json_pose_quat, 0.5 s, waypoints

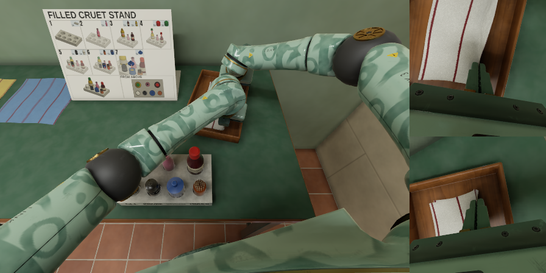R 677 -285 836, 44 -25 -86, -48 -88 1, 2. L 520 -195 837, 37 -21 -91, -48 -88 0, 2. Base. Head -15 56. Camera 149 -19 1326, 54 -14 -83, -26 -97 0
{"right": {"position": [0.677, -0.285, 0.836], "rotation": [0.068, 0.936, -0.237, 0.251], "gripper": 0.002}, "left": {"position": [0.520, -0.195, 0.837], "rotation": [0.056, 0.946, -0.243, 0.209], "gripper": 0.002}, "base": [0.000, 0.000, 0.000], "head": [-0.262, 0.977]}

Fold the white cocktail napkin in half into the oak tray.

{"right": {"position": [0.675, -0.288, 0.833], "rotation": [0.068, 0.937, -0.235, 0.251], "gripper": 0.000}, "left": {"position": [0.519, -0.198, 0.834], "rotation": [0.056, 0.945, -0.243, 0.209], "gripper": 0.000}}
